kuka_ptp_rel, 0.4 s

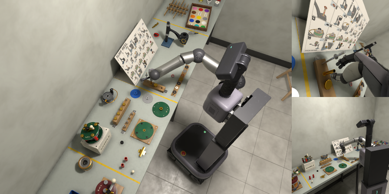R joints 112 -10 59 71 -91 -81 116, 538 111 107, 0 0 -100, 78 -63 0, 22, tips 13 22 105, 20 57 105, 6 57 105, -8 34 55. Torso joints 698. Base. Camera -141 798 1515, 36 -34 -87, -68 -73 0

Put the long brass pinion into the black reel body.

PTP_REL {A1 -2.06, A2 -0.24, A3 -0.50, A4 -0.16, A5 -1.64, A6 0.62, A7 1.13}
GRIP(22.0)
SET_torso({t1 1.0})
